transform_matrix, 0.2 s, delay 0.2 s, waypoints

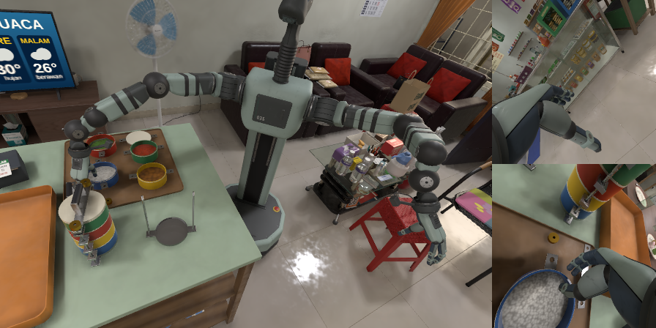R 536 -561 65, -35 -5 -93, 92 13 -36, 24, tips 13 21 104, 20 58 105, 5 58 105, -8 34 55. L 541 518 227, 5 3 -100, -76 -65 -5, 81, tips 13 10 103, 18 -89 104, 3 -89 105, -11 -90 102. Base. Camera 1041 44 810, -74 -8 -67, -24 96 15
right matrix: -0.144 0.925 -0.353 0.536 0.990 0.135 -0.049 -0.561 0.002 -0.356 -0.934 0.065; gripper: 0.024; thumb: 0.013 0.021 0.104; index: 0.020 0.058 0.105; middle: 0.005 0.058 0.105; ring: -0.008 0.034 0.055
left matrix: 0.646 -0.762 0.047 0.541 -0.763 -0.646 0.026 0.518 0.010 -0.053 -0.999 0.227; gripper: 0.081; thumb: 0.013 0.010 0.103; index: 0.018 -0.089 0.104; middle: 0.003 -0.089 0.105; ring: -0.011 -0.090 0.102
base: 0.000 0.000 0.000

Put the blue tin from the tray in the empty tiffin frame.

right matrix: -0.143 0.929 -0.342 0.536 0.990 0.136 -0.045 -0.562 0.005 -0.345 -0.939 0.047; gripper: 0.017; thumb: 0.013 0.025 0.104; index: 0.020 0.054 0.105; middle: 0.005 0.054 0.105; ring: -0.008 0.033 0.056
left matrix: 0.646 -0.762 0.047 0.541 -0.763 -0.646 0.026 0.518 0.010 -0.052 -0.999 0.227
